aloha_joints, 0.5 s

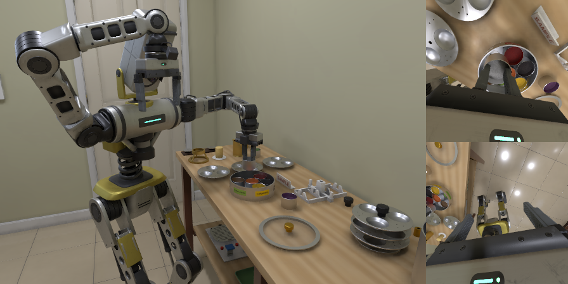R joints 153 32 -109 98 -37 102 -118, 317 -126 433, 0 0 -100, 0 -100 0, 110. L joints 87 97 -89 133 -92 89 -54, 282 371 124, 1 1 -100, 100 0 1, 30. Torso joints 384. Base. Camera 959 -643 557, -63 72 -28, 76 65 -2
[1.520, 1.691, -1.545, 2.314, -1.597, 1.547, -0.948, 0.27, 2.668, 0.566, -1.900, 1.704, -0.641, 1.775, -2.063, 1.00, 0.384, 0.000, 0.000, 0.000]

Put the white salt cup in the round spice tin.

[1.497, 1.690, -1.569, 2.347, -1.620, 1.513, -0.912, 0.31, 2.670, 0.563, -1.898, 1.694, -0.639, 1.782, -2.066, 1.00, 0.381, 0.000, 0.000, 0.000]
